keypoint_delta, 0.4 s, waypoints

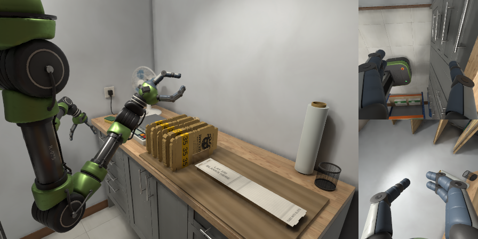R 0 164 804, 95 -31 6, 30 83 -47, 33, tips 0 -26 145, 12 24 147, -12 24 147. L -629 611 1317, 1 100 3, 85 -2 52, 126, tips 0 75 145, 12 -74 147, -12 -74 147. Base. Camera 1538, 0 36 93, 100 0 0

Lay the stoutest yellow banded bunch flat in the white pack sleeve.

R526535520483562600493549573t500500500i500499499m500499499 B500500500
